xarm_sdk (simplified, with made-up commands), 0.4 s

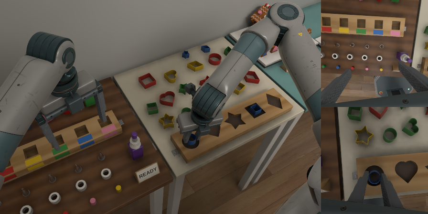R 467 -119 58, 19 -9 -98, -42 -91 0, 33. L 594 196 253, 0 0 -100, 0 -100 0, 128. Base. Camera 147 314 865, 47 -42 -78, -65 -76 2
right.set_servo_cartesian([467.2, -119.0, 58.1, 179.9, -12.1, -24.9])
right.set_gripper_position(217)
left.set_servo_cartesian([593.6, 195.8, 252.9, 180.0, 0.1, 0.0])
left.set_gripper_position(850)
base.move(0.0, 0.0, 0.0)

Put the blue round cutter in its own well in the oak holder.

right.set_servo_cartesian([467.7, -119.1, 46.4, 179.9, -12.1, -24.9])
right.set_gripper_position(197)
left.set_servo_cartesian([593.8, 195.7, 252.8, 180.0, 0.1, 0.0])
